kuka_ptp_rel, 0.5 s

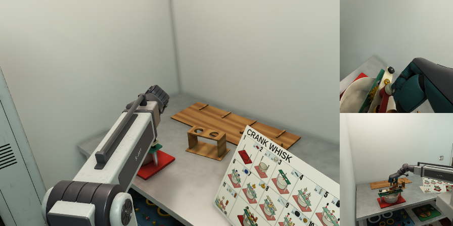R joints -43 90 55 47 -62 -70, 401 527 1040, 0 29 -96, -17 94 28, 0, tips 22 45 80, 18 50 119, 6 37 87, -9 31 78, -19 32 71. Torso joints 697. Base. Camera -44 -593 1701, 42 78 -47, 84 -53 -11

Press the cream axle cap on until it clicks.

PTP_REL {A1 -0.08, A2 1.31, A3 -0.8, A4 -0.74, A5 -0.91, A6 1.47}
